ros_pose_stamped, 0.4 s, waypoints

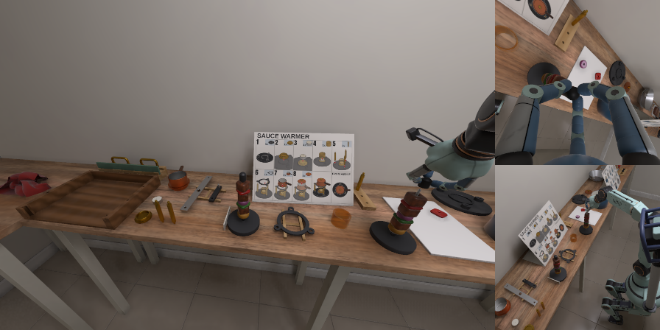R 470 -268 241, 52 -32 -79, -12 -94 31, 15, tips 0 -19 146, 8 4 142, -16 10 146. Base. Camera 100 210 478, 88 0 -47, 0 -100 0
pose: {position: {x: 0.4702, y: -0.2677, z: 0.2405}, orientation: {x: 0.945, y: -0.012, z: 0.280, w: 0.168}}
gripper: {position: 0.0148}
thumb: {thumb_x: 0.0000, thumb_y: -0.0189, thumb_z: 0.1462}
index: {index_x: 0.0077, index_y: 0.0045, index_z: 0.1420}
middle: {middle_x: -0.0157, middle_y: 0.0096, middle_z: 0.1456}
base: {forward: 0.0000, left: 0.0000, turn_left: 0.000}

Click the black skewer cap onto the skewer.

pose: {position: {x: 0.4742, y: -0.2697, z: 0.2245}, orientation: {x: 0.945, y: -0.003, z: 0.283, w: 0.165}}
gripper: {position: 0.0014}
thumb: {thumb_x: 0.0000, thumb_y: -0.0129, thumb_z: 0.1442}
index: {index_x: 0.0097, index_y: 0.0054, index_z: 0.1440}
middle: {middle_x: -0.0117, middle_y: 0.0026, middle_z: 0.1426}
base: {forward: 0.0000, left: 0.0001, turn_left: 0.000}
